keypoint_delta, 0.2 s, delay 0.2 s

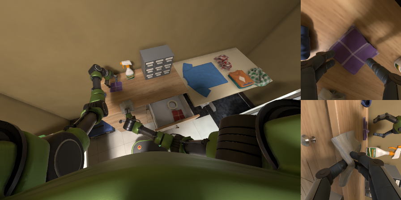R -200 828 327, -32 40 86, -14 -92 37, 0, tips 0 -7 146, 12 6 148, -12 5 148. L -359 787 584, 1 100 0, 65 0 76, 68, tips 0 43 145, 12 -42 146, -12 -42 146. Base. Camera 1015, 0 89 46, 100 0 0

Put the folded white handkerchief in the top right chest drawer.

R494415528514545471512550479t500525486i500480490m500478489 L500500500497500496503500503t500500500i500500500m500501501
